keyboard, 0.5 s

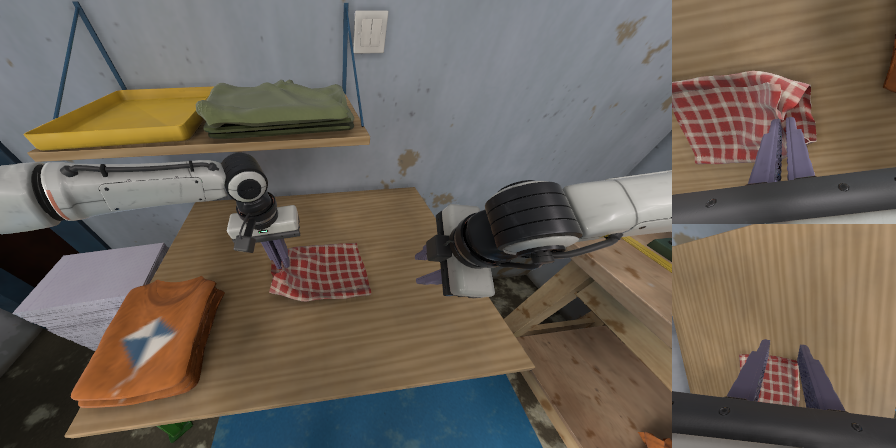R 180 381 275, -4 90 43, -8 42 -90, 39. L -132 445 340, 6 99 12, -99 7 -14, 7. Base. Head -6 43. Camera 1377, 0 68 73, 100 0 0

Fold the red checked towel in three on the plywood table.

L> a1 f3 w2 x3
